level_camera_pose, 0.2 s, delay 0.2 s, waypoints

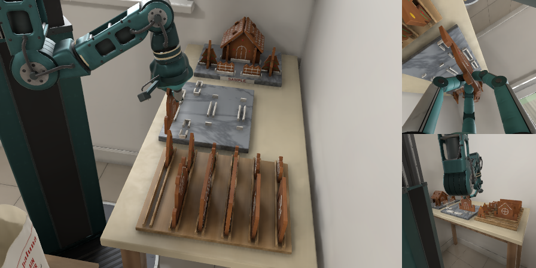R -47 498 812, 1 81 59, -37 -54 75, 4, tips 0 -8 151, 13 8 153, -7 4 149. Base. Camera 658, 3 62 78, 100 -5 0
R488624453501581559463446575004t500500500i500500500m500500500 B500500500

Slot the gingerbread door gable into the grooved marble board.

R508624474502581559463446575000t500510494i481489488m509495494
